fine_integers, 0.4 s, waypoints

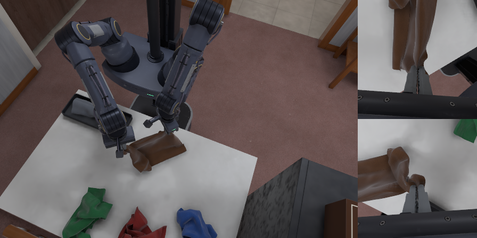R 506 93 970, 1 0 -100, 63 -78 1, 3. L 356 225 943, 0 0 -100, -66 -75 0, 2. Base. Camera 799 403 1940, -45 -13 -88, -36 93 5
50644,9342,96999,29581,10459,78,258,35614,22466,94344,29412,-11007,79,233,0,0,0

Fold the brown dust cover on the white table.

47805,8139,101659,27709,14844,3,0,36124,25619,99754,27714,-14885,50,0,5,8,2
